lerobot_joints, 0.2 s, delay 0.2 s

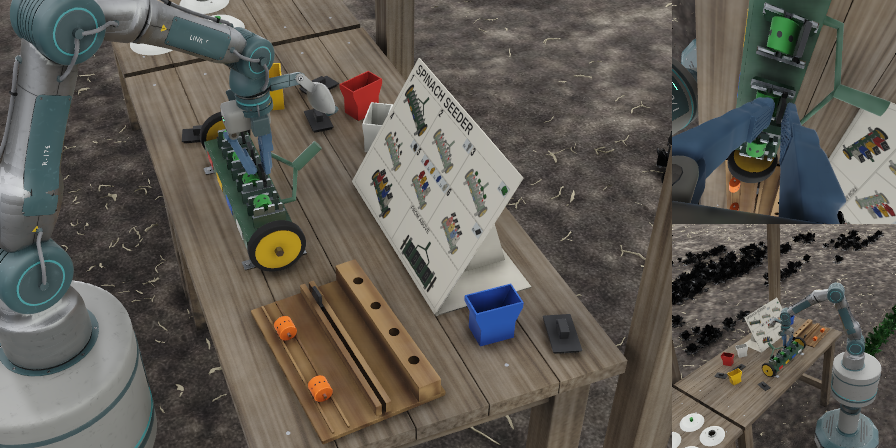R joints -1 18 108 -1 52 114, 529 11 133, 2 -1 -100, 92 -38 2, 14. Torso joints 115. Base. Camera -283 -1196 1196, 48 59 -64, 75 -66 -5
{"j1.pos": -1.5, "j2.pos": 18.4, "j3.pos": 107.9, "j4.pos": -0.5, "j5.pos": 52.5, "j6.pos": 114.3, "grip.pos": 16, "t1.pos": 114.7, "forward.pos": 0.0, "left.pos": 0.0, "turn_left.pos": 0.0}

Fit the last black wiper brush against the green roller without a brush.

{"j1.pos": 3.6, "j2.pos": 14.3, "j3.pos": 107.6, "j4.pos": -0.4, "j5.pos": 56.9, "j6.pos": 108.4, "grip.pos": 16, "t1.pos": 114.7, "forward.pos": 0.1, "left.pos": 0.2, "turn_left.pos": 0.0}
